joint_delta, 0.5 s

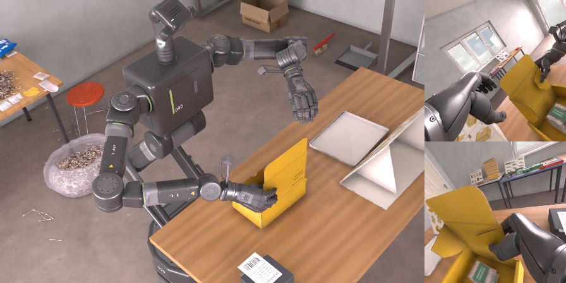R joints 77 51 -88 105 57 -19 91, 532 -56 162, 0 85 -53, 100 0 0, 3, tips 14 31 123, 21 49 125, 4 49 124, -12 47 122, -28 49 109. L joints 62 60 -41 127 62 -54 30, 480 152 303, 40 -31 -86, -72 48 -51, 60, tips 15 -9 124, 21 -84 125, 4 -84 125, -12 -84 122, -28 -87 109. Torso joints 265. Base. Camera 1272 -872 1381, -58 47 -66, 70 71 -11

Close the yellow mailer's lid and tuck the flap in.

R500500499499500501499497t499535483i497475486m501492495r501493497l500500500 L619243395495144198746499t500500500i500500500m500499500r500500500l500500500 B500500500
